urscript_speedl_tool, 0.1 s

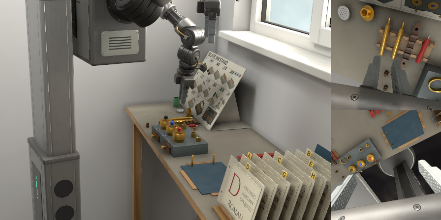R 151 244 1581, 0 100 0, 2 0 -100, 110. L 88 580 2008, -9 97 23, 27 24 -93, 21. Base. Camera 701, 1 30 95, 100 -3 0

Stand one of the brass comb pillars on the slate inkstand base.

speedl(in_tool([0.000, 0.000, 0.000, 0.00, 0.00, 0.00]), a=5) # right
rq_move(0) # right
speedl(in_tool([0.025, -0.073, 0.065, -0.01, 0.05, 0.01]), a=5) # left
rq_move(207) # left
set_base([0.000, 0.000, 0.00])
